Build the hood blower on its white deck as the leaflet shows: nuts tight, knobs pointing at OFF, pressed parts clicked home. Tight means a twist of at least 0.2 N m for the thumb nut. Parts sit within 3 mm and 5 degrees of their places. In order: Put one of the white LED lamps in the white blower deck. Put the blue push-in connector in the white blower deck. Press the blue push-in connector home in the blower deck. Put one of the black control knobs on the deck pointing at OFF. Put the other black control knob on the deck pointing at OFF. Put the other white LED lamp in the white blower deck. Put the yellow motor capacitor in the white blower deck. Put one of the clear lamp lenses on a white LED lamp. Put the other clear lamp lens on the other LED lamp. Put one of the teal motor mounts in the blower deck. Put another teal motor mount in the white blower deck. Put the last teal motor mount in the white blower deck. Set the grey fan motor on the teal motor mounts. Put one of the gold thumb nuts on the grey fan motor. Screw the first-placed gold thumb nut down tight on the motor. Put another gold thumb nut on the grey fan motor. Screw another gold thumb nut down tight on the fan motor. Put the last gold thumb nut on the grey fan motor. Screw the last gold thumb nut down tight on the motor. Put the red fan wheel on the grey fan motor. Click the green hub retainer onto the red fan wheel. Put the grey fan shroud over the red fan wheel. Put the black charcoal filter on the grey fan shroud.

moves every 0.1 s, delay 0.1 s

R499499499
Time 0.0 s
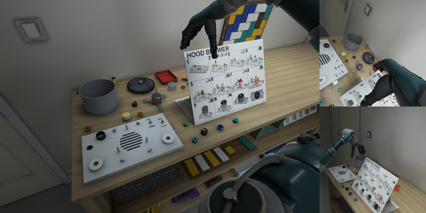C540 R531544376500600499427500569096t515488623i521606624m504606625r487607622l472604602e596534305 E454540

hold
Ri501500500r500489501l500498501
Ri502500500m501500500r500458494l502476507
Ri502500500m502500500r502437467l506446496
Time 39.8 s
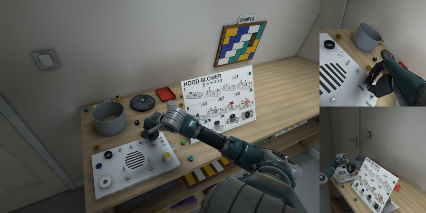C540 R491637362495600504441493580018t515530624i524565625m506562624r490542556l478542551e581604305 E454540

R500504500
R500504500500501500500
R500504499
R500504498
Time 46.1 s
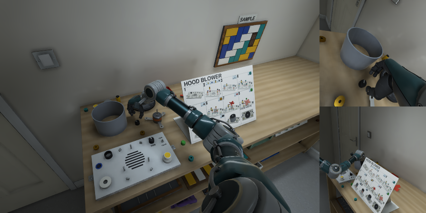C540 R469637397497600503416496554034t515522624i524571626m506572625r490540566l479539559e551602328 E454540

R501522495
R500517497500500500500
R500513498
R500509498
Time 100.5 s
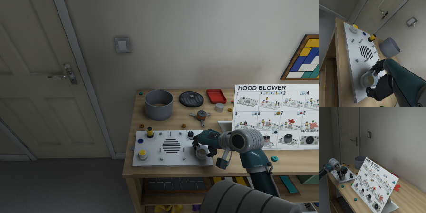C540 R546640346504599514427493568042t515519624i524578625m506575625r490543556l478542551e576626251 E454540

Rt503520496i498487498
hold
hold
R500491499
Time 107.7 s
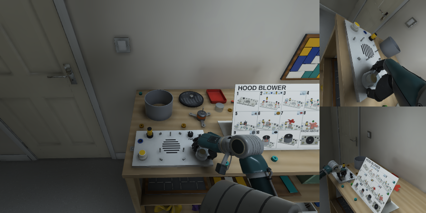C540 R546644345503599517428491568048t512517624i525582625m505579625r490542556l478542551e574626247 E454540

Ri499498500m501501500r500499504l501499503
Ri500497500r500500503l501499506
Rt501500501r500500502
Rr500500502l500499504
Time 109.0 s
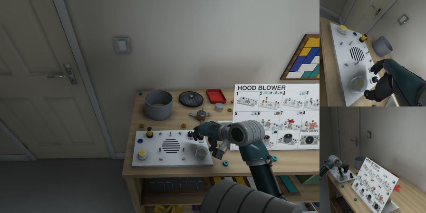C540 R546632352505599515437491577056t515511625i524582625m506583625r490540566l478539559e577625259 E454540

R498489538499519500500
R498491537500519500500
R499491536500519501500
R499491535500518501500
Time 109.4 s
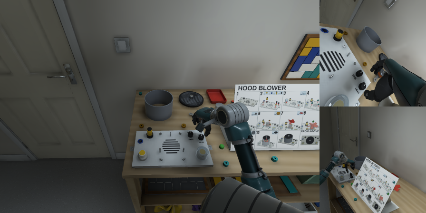C540 R545628369508599511462492592057t515511625i524583625m506583625r490540566l478539559e573626277 E454540

R499491534500518501500
R499492533500518501500
R499492532500519501500
R499492531500519501500
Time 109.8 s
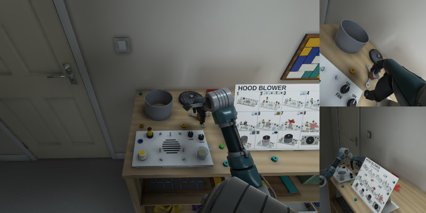C540 R545624384509599508488493599057t515511625i524583625m506583625r490540566l478539559e568624292 E454540

R499491532500518501500
R499491532500518502500
R500492531500518502500
R501493531500518501500
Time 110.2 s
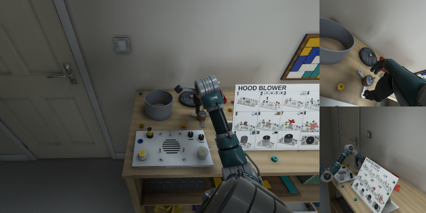C540 R545621398509600505515494599057t515511625i524583625m506583625r490540566l478539559e562619306 E454540

R503493531501519501500
R507494530501519501500
R512497528501518501500
R517499527501518502500
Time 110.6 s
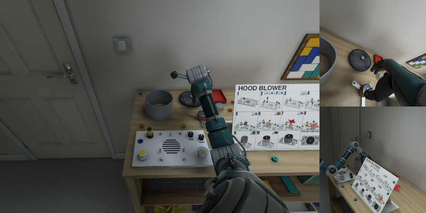C540 R546619411508600502542495591057t515511625i524583625m506583625r490540566l478539559e555611319 E454540

R522503522501518502500
R526506517501518501500
R530509511501518501500
R533510506501519501500
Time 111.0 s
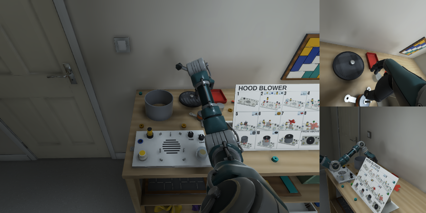C540 R555620422506600500565496576057t515511625i524583625m506583625r490540566l478539559e550604326 E454540

R535511502501519501500
R535512500501518501500
R536513499501518501500
R537514499501518501500
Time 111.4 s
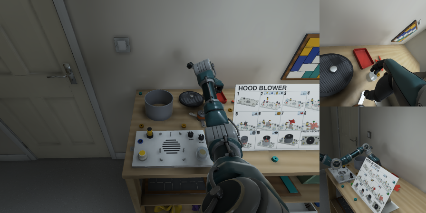C540 R570625424504600500583497556057t515511625i524583625m506583625r490540566l478539559e550600329 E454540

R534513498501516501500
R530511498501514500500
R523508498501510500500
R516505498501507500500
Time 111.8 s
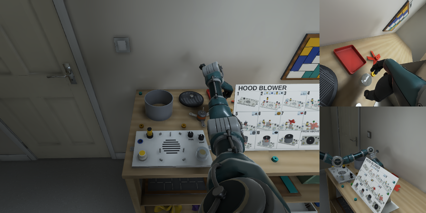C540 R584631425502600500594498534057t515511625i524583625m506583625r490540566l478539559e551594332 E454540

R508502497
hold
hold
hold
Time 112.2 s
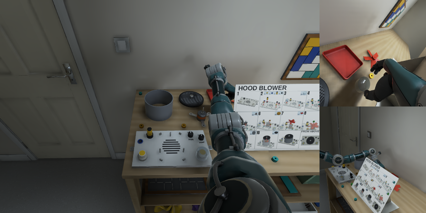C540 R589633425502600501596498528057t515511625i524583625m506583625r490540566l478539559e552591333 E454540

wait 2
R500498497
R500497496
hold
R500498496
R500499497
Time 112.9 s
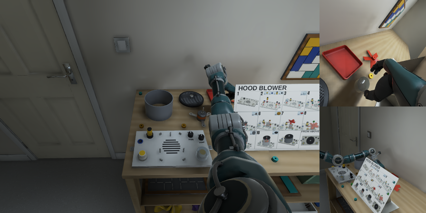C540 R589632425502600501596497528057t515511625i524583625m506583625r490540566l478539559e552592333 E454540

hold
R500502497
R498511497
R497521497
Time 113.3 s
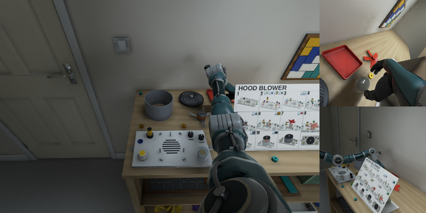C540 R589633424502600501596498528057t515511625i524583625m506583625r490540566l478539559e552592333 E454540

R497524497
R498521498
R500515497
R500509497
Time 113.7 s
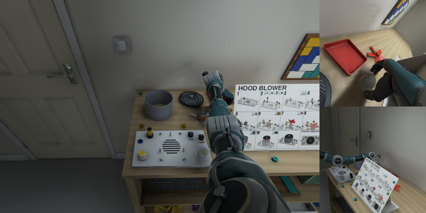C540 R588643424502600500596498528057t515511625i524583625m506583625r490540566l478539559e551593333 E454540

R500504497
hold
hold
Rt500503500i500497500m500497500
Rt500508500i500491500m500491500
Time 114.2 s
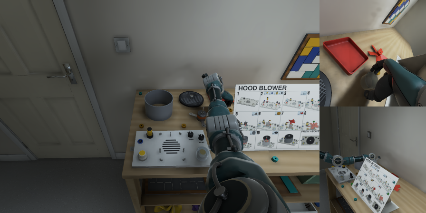C540 R588645424502600501596498528057t515511625i524583625m506583625r490540566l478539559e550593333 E454540

Rt500511500i500488500m500488500
Rt500502500i500499500m500499500
Rt501508498i499498499m500499499r500500498l501500499
Rt501517497i499494499m500496498r500500497l501500497
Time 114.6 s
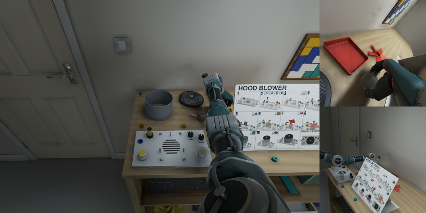C540 R588645424502600501596498528046t515515625i524577626m506576625r490540566l478539559e550593333 E454540

Rt502520496i499490499m500492498
Rt501517497m500492498r500500497
Rt501519496i499487498m500489498r500500497l500500498
Rl501500498
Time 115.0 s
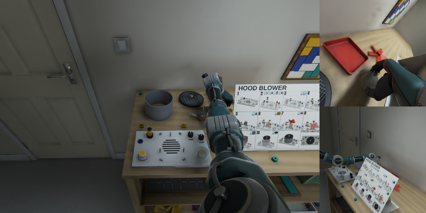C540 R588645424502600501596498528042t515519624i524577626m506576625r490540562l479539556e550593333 E454540

Rr500500497l501501498
R498495497t502520496i498488498l500501498
R494482497500497500500r500501497l500500498
R487470497500493500500l500500498
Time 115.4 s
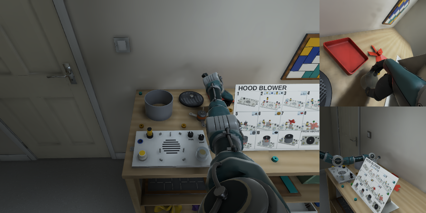C540 R587644424502600500596498529042t515518624i524576626m506575625r490540559l479540554e550593333 E454540

R472467497501487499500
R458471498501483500500
R452476499500482500500r500501499l500501499
R452479500500482500500
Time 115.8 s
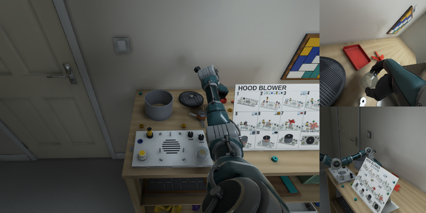C540 R574631425503600502588497547042t515518624i524576626m506575625r490541558l479540552e551600329 E454540

R454481500500481500500
R456482499500481500500r499501499l500501499e496504499
R457483496500481500500
R458485492500481501500
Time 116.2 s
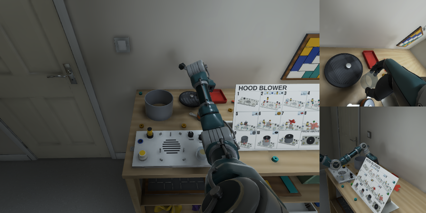C540 R555623425503600503572496569042t515518624i524576626m506575625r490542556l478542551e548603328 E454540

R459488487500481501500
R461491482501481501500
R464494477501481500500
R467497473500481500500
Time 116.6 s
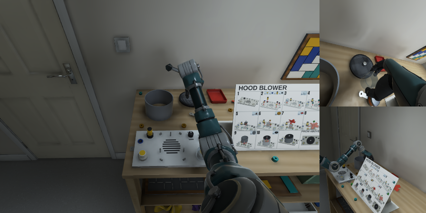C540 R537619419501600504550496587042t515518624i524576626m506575625r490542556l478542551e547608325 E454540

R470501469500481501500
R472503467500481501500
R475504465500481500500
R476505464500482500500
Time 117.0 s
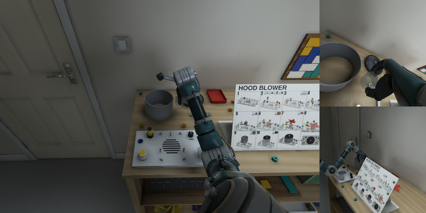C540 R525620406500600505524495597042t515518624i524576626m506575625r490542556l478542551e549615317 E454540

R477506464499482500500e510513479
R477506464499481500500e510511480
R476506464500481501500e509511480
R475506463500481501500
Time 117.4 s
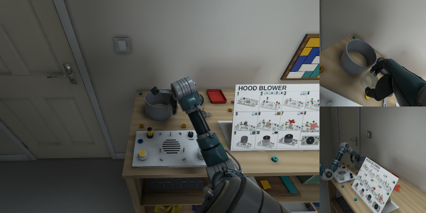C540 R515623391499600504496496600042t515518624i524576626m506575625r490542556l478542551e552622309 E454540

R475506463500481500500
R475506463500481500500
R475507462499481500500
R474507461499481500500
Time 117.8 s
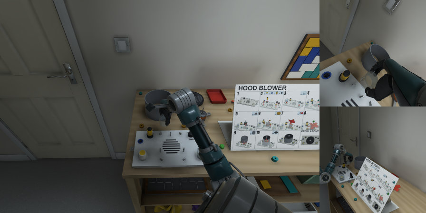C540 R504625376497600504469495595042t515518624i524576626m506575625r490542556l478542551e555626300 E454540

R473507460500481501500
R473506459500482501500
R473506459499483500500
R474506461499484500500
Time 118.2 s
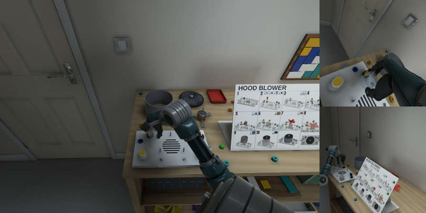C540 R493628359496600503445495583042t515518624i524576626m506575625r490542556l478542551e557629293 E454540

R477506466500486500500
R481505472500489501500
R486503479499492501500
R491502486499495500500
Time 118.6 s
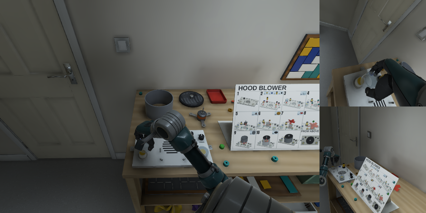C540 R484631346495600502430495571042t515518624i524576626m506575625r490542556l478542551e558630289 E454540

R496500493500498500500
hold
R500499498
hold
hold
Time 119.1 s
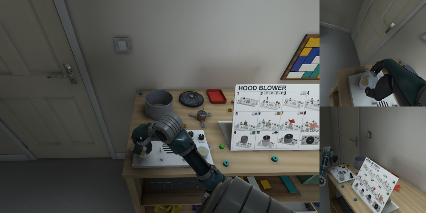C540 R482631343495600501428495569042t515518624i524576626m506575625r490542556l478542551e558631288 E454540

hold
R500500500
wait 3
R499500499
R499501499
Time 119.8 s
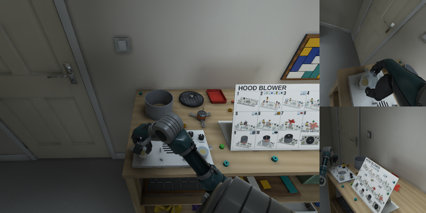C540 R482631344495600501428496569042t515518624i524576626m506575625r490542556l478542551e558631288 E454540

R499503498500500499500
R499503497
R499503498500500499500
R500504499
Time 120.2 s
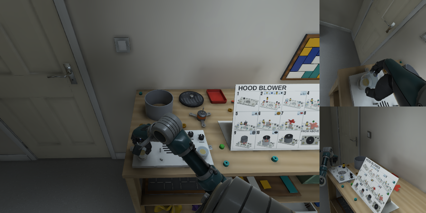C540 R482632343496600501428496569042t515518624i524576626m506575625r490542556l478542551e558631288 E454540

R500505499
R500505498
R500504498
R500504499
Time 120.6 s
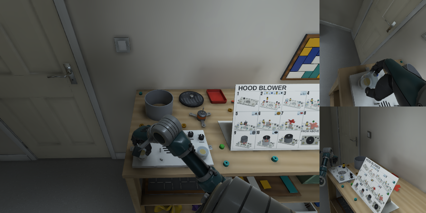C540 R482635343497600501428497569042t515518624i524576626m506575625r490542556l478542551e558631287 E454540

R500505499
R500505498
R500505498
R500504499
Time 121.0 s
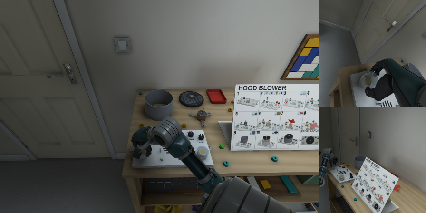C540 R482637343497600501428497569042t515518624i524576626m506575625r490542556l478542551e559631286 E454540

R500504499
R500505499
R500505498
R500505498t501520496m500491497r500501500
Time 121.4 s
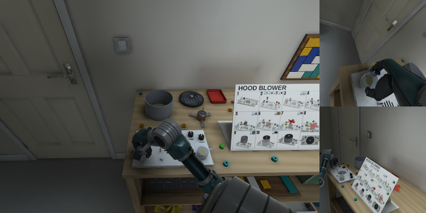C540 R482639343496600501428497569042t515518624i524576626m506575625r490542556l478542551e559632284 E454540

R500505499
R500504499
R500504499
hold
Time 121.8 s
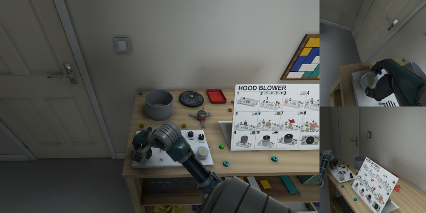C540 R482641343496600501428497569042t515518624i524576626m506575625r490543556l478542551e559632283 E454540

R500499499
hold
hold
hold
